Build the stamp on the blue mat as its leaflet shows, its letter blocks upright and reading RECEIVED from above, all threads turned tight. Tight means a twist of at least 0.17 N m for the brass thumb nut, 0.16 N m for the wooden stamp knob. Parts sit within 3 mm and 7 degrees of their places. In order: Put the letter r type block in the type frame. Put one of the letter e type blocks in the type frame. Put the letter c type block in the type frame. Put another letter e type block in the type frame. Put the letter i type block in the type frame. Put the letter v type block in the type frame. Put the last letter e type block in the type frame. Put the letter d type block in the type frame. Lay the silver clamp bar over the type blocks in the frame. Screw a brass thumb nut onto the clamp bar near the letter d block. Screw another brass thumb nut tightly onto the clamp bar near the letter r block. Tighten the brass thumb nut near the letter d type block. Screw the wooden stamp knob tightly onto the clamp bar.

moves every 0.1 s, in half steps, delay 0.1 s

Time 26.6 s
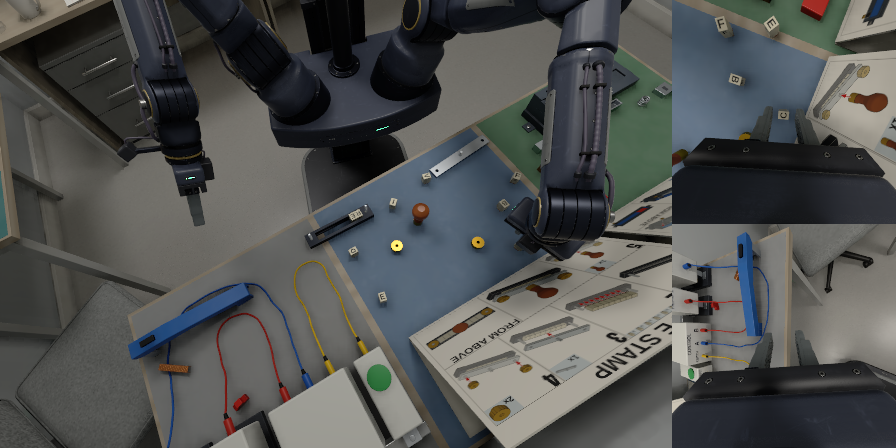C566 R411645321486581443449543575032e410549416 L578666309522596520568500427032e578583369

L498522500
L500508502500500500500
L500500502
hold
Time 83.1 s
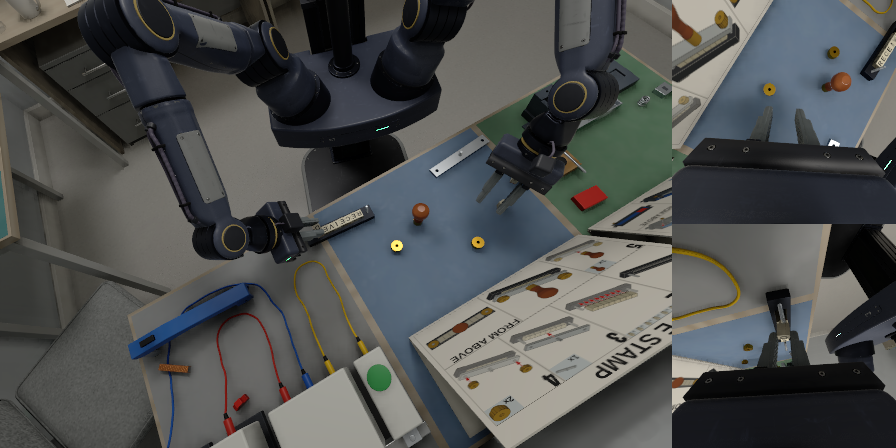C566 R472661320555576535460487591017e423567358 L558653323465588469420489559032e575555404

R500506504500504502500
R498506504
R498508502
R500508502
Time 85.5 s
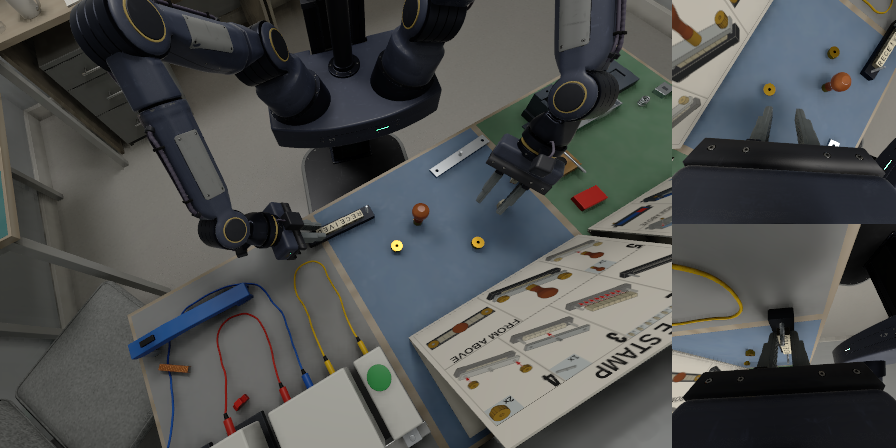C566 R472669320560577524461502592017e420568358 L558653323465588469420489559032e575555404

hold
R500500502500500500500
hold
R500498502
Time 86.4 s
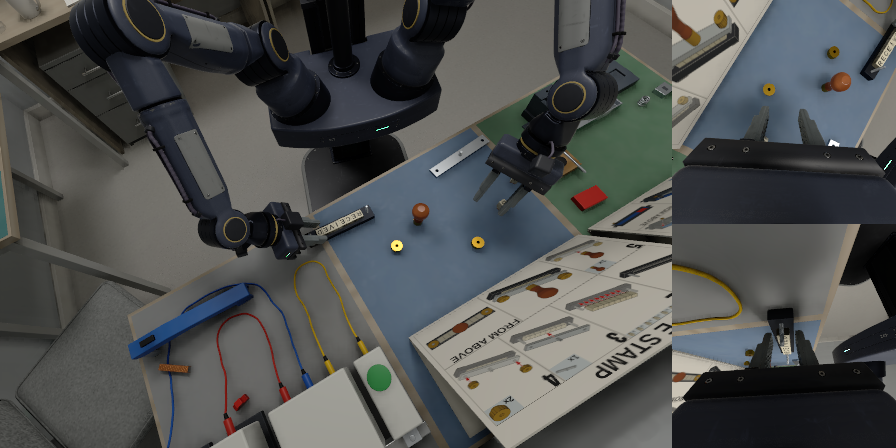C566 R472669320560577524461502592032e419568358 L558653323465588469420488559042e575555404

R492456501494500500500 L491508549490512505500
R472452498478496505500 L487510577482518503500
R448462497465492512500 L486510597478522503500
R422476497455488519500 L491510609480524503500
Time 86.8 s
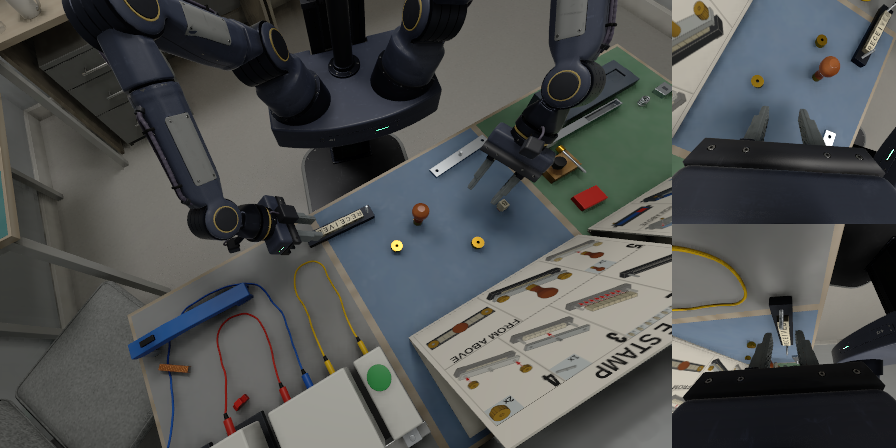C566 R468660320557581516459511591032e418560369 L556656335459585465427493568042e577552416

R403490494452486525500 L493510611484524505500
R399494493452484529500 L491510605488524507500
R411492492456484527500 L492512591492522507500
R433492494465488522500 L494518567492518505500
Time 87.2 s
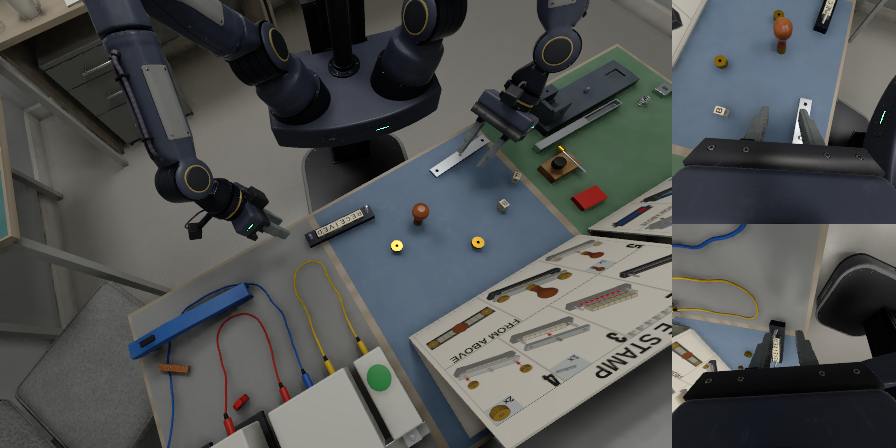C566 R450658319542590494448530580032e415554381 L555658356451579463438498578042e576551427

R458496499479494515500 L495518540494512502500
R480498499490498507500 L497510518498508502500
hold
L500500502500500500500
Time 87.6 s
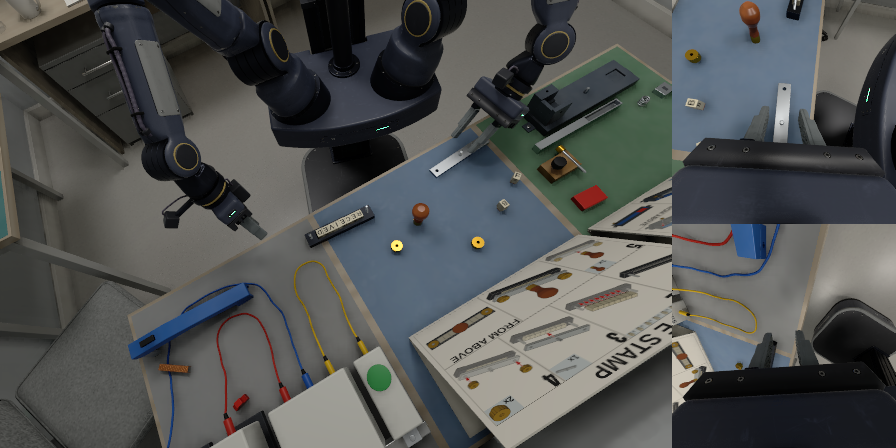C566 R440657318533592480439537570032e414552388 L554661366446576465446500584042e576551428

hold
hold
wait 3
L502500504
hold
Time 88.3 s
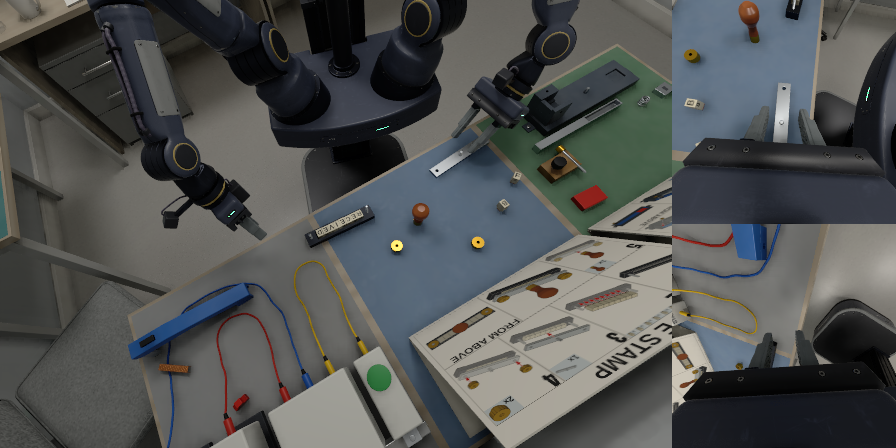C566 R440657318533592480439537571032e414552388 L554661366446576465446500584042e576551428

hold
hold
L500514500
L500528500
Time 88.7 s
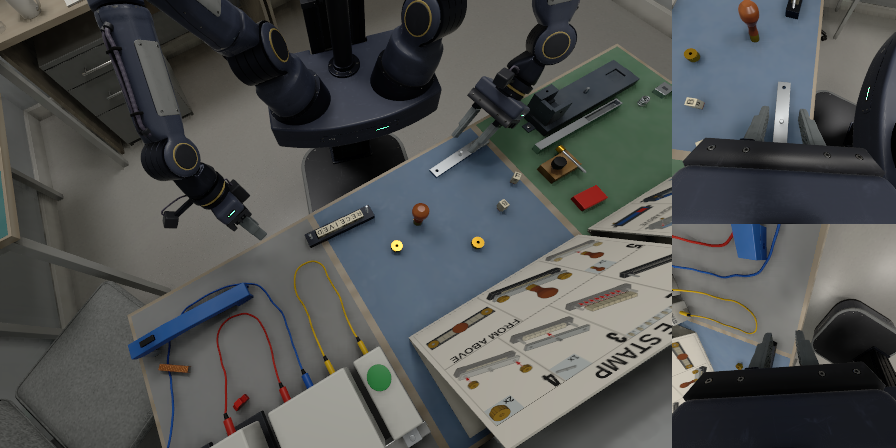C566 R440657318533592480439537571032e414552388 L554661366446576465446500584042e576551428

L500538502
L502540502
L502536502
L502530502
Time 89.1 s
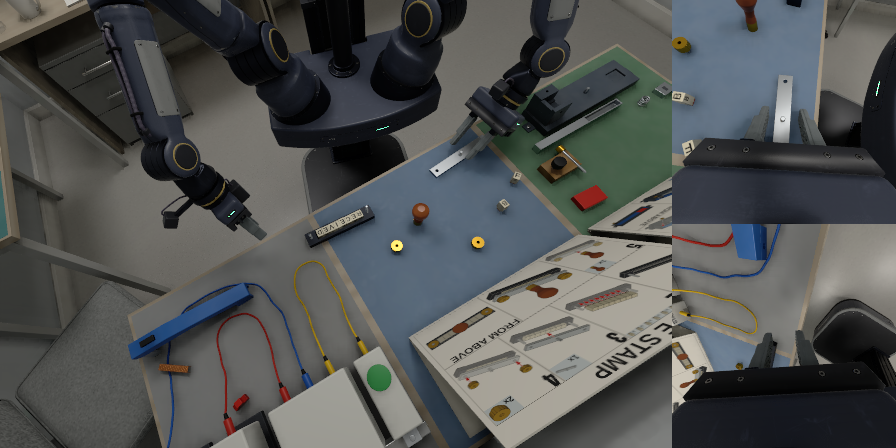C566 R440657318533592480439537571032e414552388 L554669366446576465446500584042e582554421

L500518502
hold
L498498502500500498500
hold
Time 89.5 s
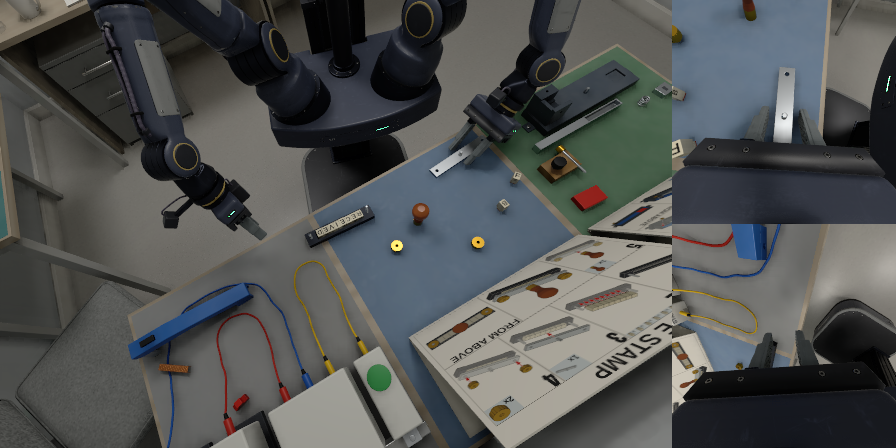C566 R440657318533592480439537571032e414552388 L555673366446576465446500584042e586557418

hold
L500500502500500500474
hold
hold
hold
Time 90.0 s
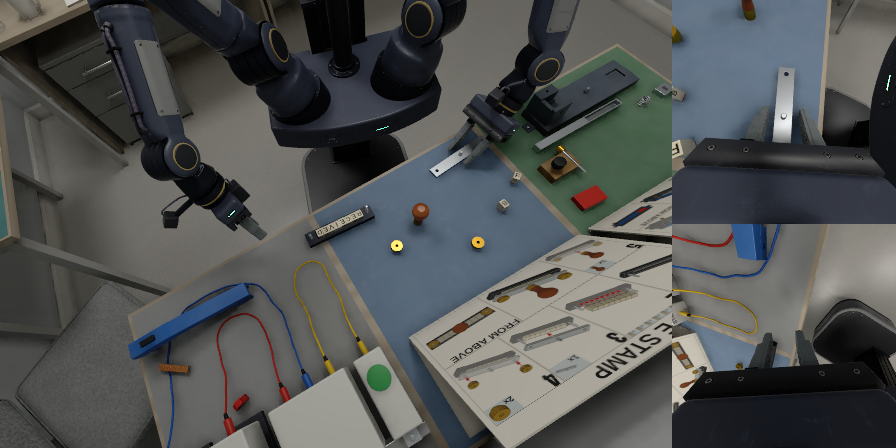C566 R440657318533592480439537571032e414552388 L555673366446577465446500584041e585557418

hold
hold
L500494500
L500476500
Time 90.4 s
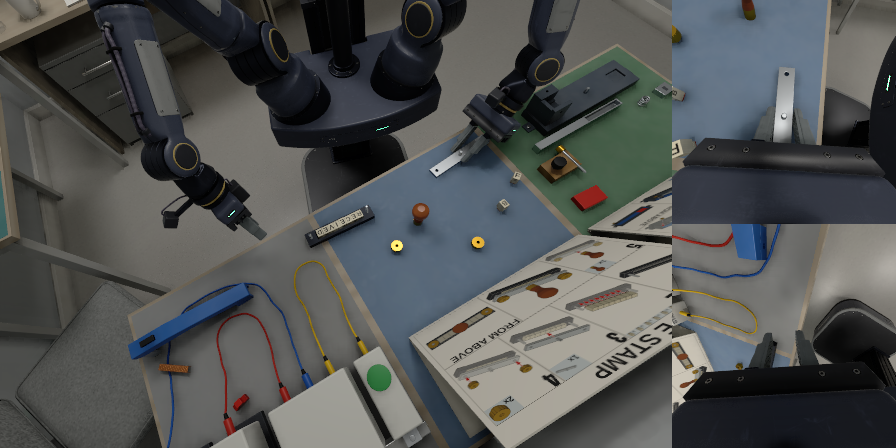C566 R440657318533592480439537571032e414552388 L555673366446577465446500584025e585557418

L494456498
L465444482496502502500
L433444462492506505500
L414454448492506505500
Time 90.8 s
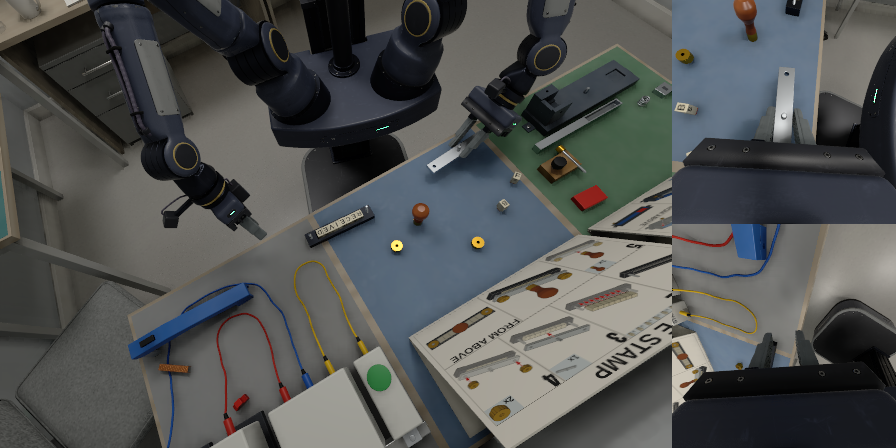C566 R440657318533592480439537571032e414552388 L550664363445576465447501585025e580552423

L406466444492504505500
L400472447494504504500
L400474447498506504500
L402478442498506502500
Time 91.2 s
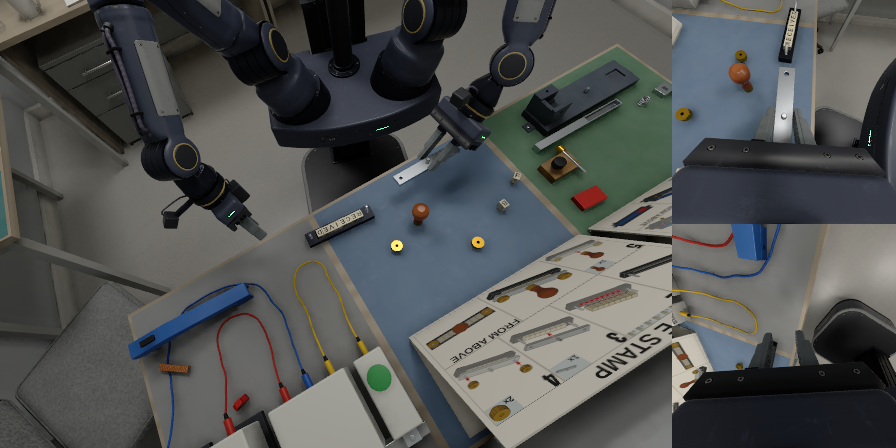C566 R440657318533592480439537571032e414552388 L529657351442573464450503587025e577552419

L404482438498506498500
L407486432496504496500
L411490428494502494500
L411496430498504494500
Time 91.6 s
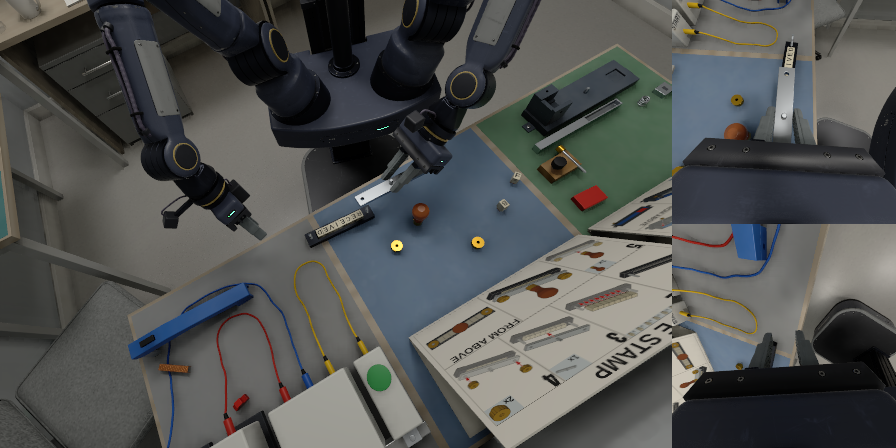C566 R440657318533592480439537571032e414552388 L506653335442574465454506588025e570554401

L407500432502506496500
L412504438506508498500
L420510447510508499500
L444520466508506501500
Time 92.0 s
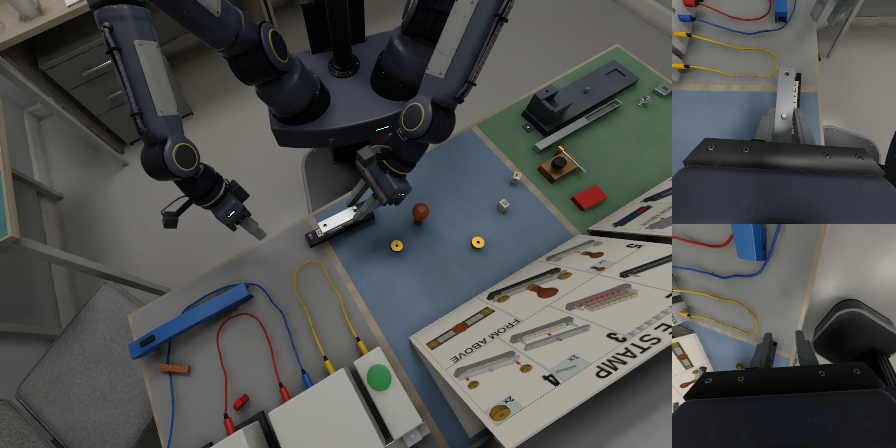C566 R440657318533592480439537571032e414552388 L489654323442576471458503591025e557556390

L469526482504504502500
L490516495
hold
hold
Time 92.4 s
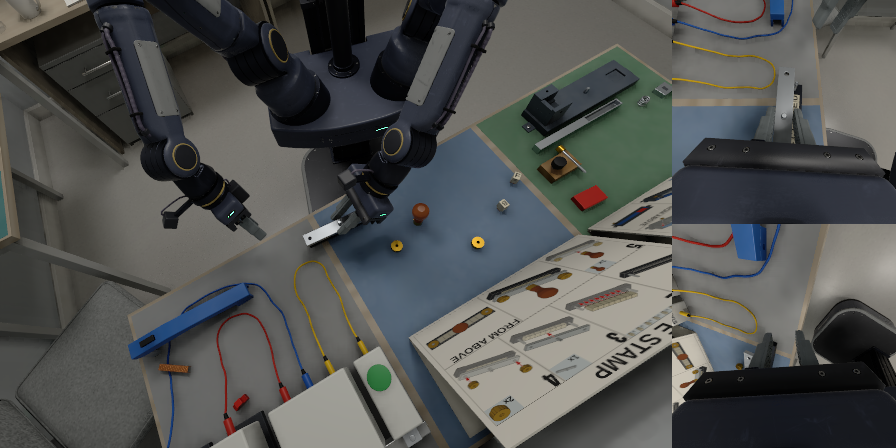C566 R440657318533592480439537571032e414552389 L482658319441577475461500592025e550560381

hold
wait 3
L502498500
hold
hold
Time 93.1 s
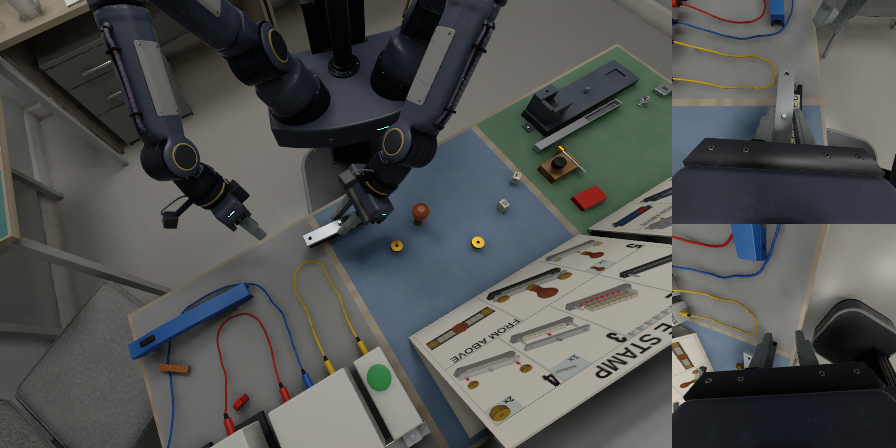C566 R440657318533592480440537571032e414552389 L483658319441577474461500592025e550560381

hold
L499502514
L494506524
L494508524
L495510522
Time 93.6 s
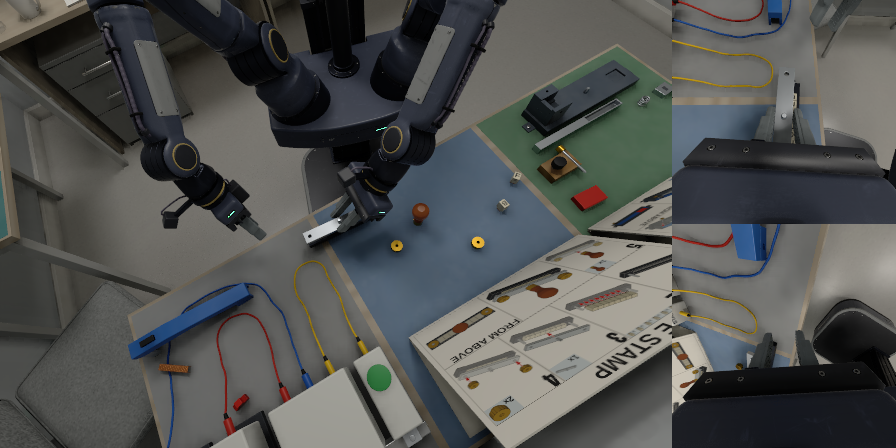C566 R440657318533592480439537571032e414552389 L482659321441576474461500592025e551560382

L497506514
L500502506502498500500
hold
hold
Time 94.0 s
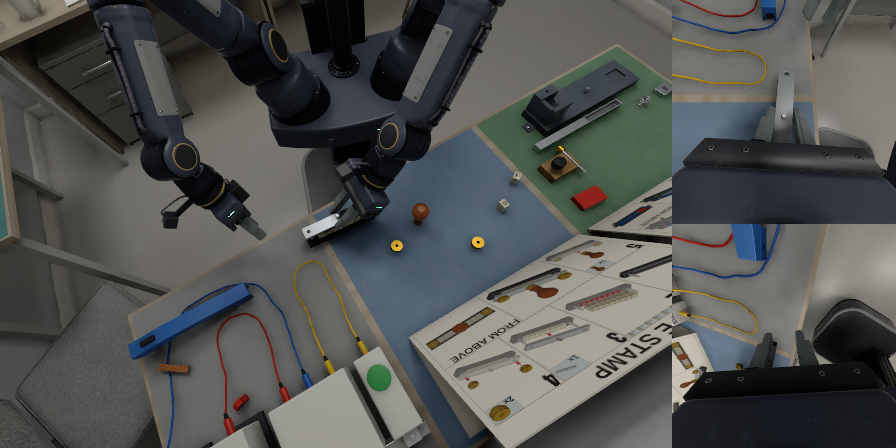C566 R440657318533592480439537571032e414552389 L481661324441577475460500592025e551560381

hold
L500500500498500502500
L498502500
L500502500
L500500502498500500500
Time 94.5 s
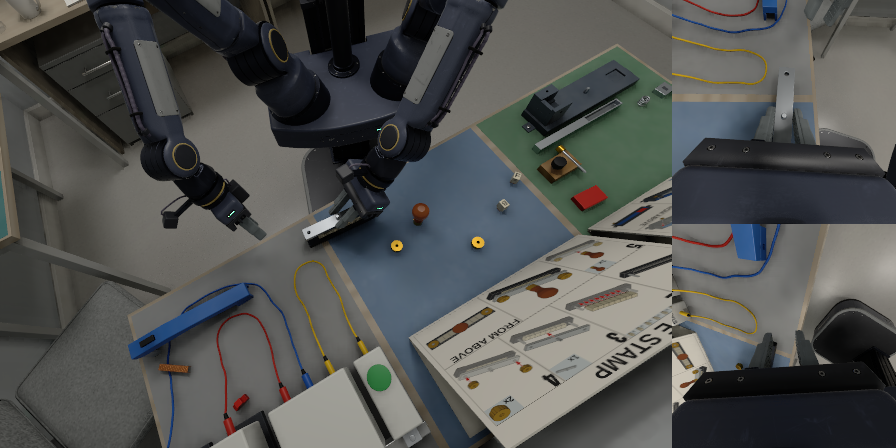C566 R440657318533592480439537571032e414552389 L481661324441576474460500592025e552560381

L500502502
L500504502
L502506500
L502508500
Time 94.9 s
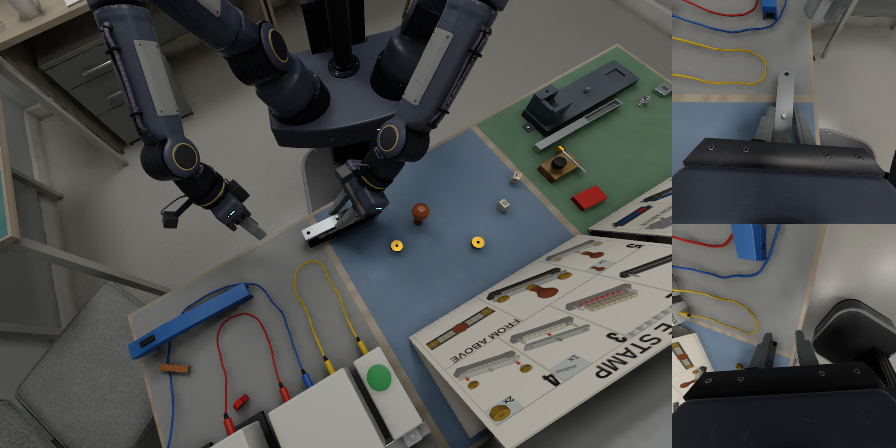C566 R440657318533592480440537571032e414552389 L481662324441576474460500592025e552561380

L502510502
L500510502
L500508502
L500508502
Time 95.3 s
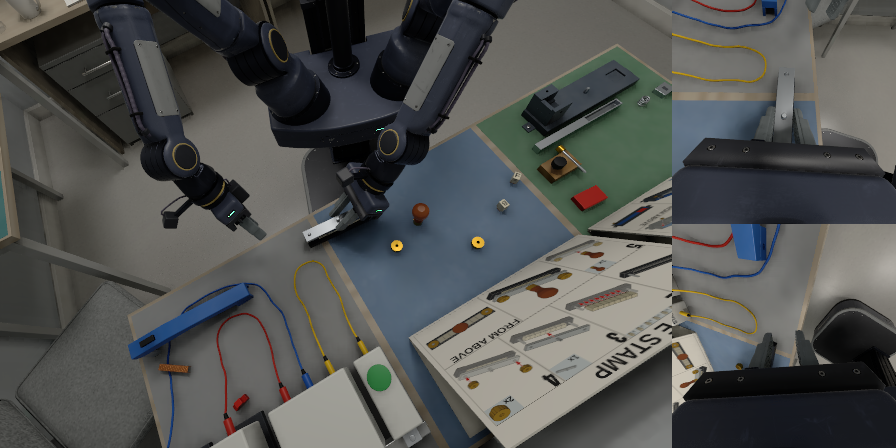C566 R440657318533592480439537571032e414552388 L481664324441576474460500592025e553563378

L502508502
L502506502
hold
hold
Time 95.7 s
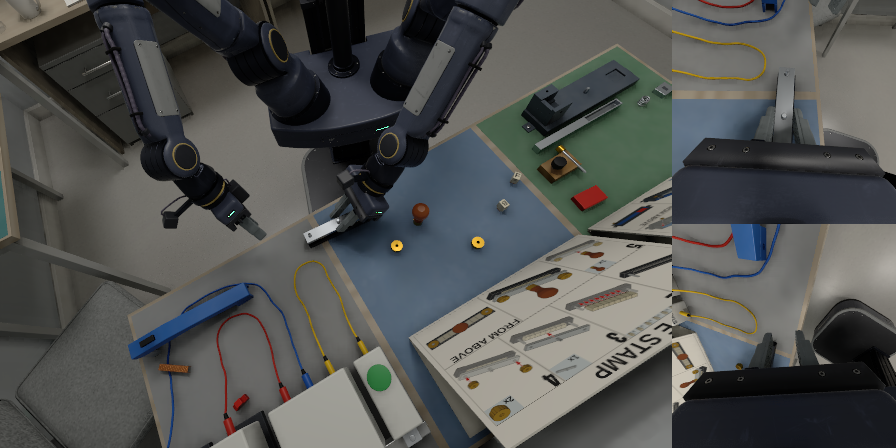C566 R440657318533592480439537571032e414552389 L481666324441576474460500592025e553564377

hold
L500498502500500500515
hold
hold
hold
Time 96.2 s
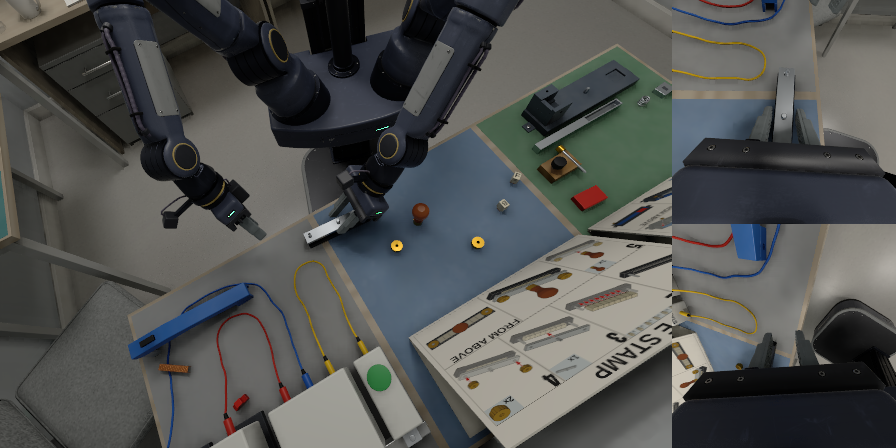C566 R440657318533592480440537571032e414552389 L481666323441576474460500592039e553564377

hold
hold
R492492507496498504500 L502488502
R475482516489498513500 L502466502
R452468527476498524500 L514458497503504490500e470468536
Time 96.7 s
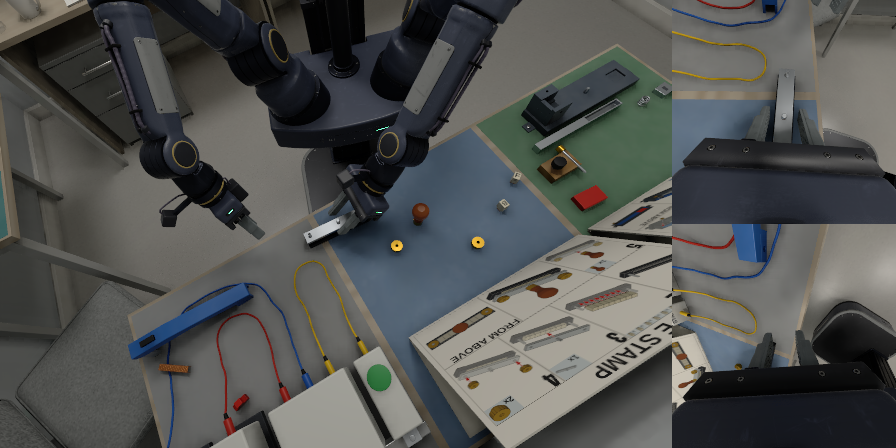C566 R438656318531593478438537569032e414552390 L481665323441576474460500592040e553563377

R430452537464496532500 L541466485508510471500
R417446544465494540500 L572480471511514453500
R409446550477492546500 L598492463512516443500
R408450556485492549500 L608502461514518441500
